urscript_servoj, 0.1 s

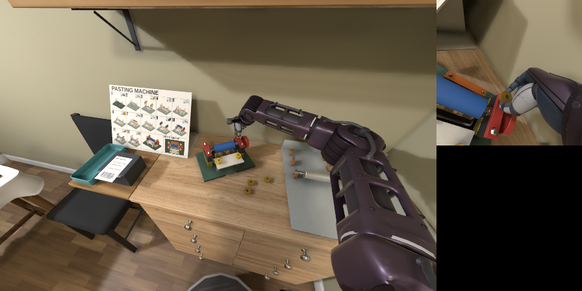R joints 87 42 -88 83 62 -63 47, 631 -183 116, -1 0 -100, 100 1 -1, 11, tips 13 23 104, 13 56 105, 6 37 61, -8 34 54, -18 33 49. Torso joints 698. Base. Camera 134 -16 525, 72 -12 -68, -16 -99 0
servoj([1.5223, 0.7273, -1.5388, 1.4496, 1.0831, -1.0978, 0.8270])
rq_move(220)
set_thumb([0.013, 0.023, 0.104])
set_index([0.013, 0.056, 0.105])
set_middle([0.006, 0.037, 0.061])
set_ring([-0.008, 0.034, 0.054])
set_little([-0.018, 0.033, 0.049])
set_torso([0.698])
set_base([0.000, 0.000, 0.0000])

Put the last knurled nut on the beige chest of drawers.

servoj([1.5129, 0.7441, -1.5216, 1.4208, 1.1787, -1.0293, 0.6182])
rq_move(255)
set_thumb([0.015, 0.041, 0.099])
set_index([0.016, 0.039, 0.099])
set_middle([0.006, 0.037, 0.058])
set_ring([-0.008, 0.033, 0.052])
set_little([-0.018, 0.033, 0.047])
set_base([0.000, 0.000, 0.0006])
